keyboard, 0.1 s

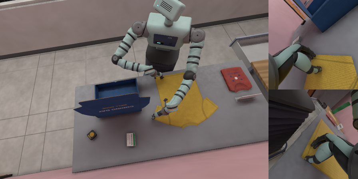R 163 1076 583, 1 100 0, 100 -1 7, 36, tips 12 15 104, 18 63 105, 3 64 105. L 123 1076 223, -1 100 0, 91 1 41, 36, tips 13 -15 105, 18 -63 105, 4 -64 105. Base. Camera 1889, -5 92 40, 100 6 0

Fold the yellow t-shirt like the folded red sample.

-
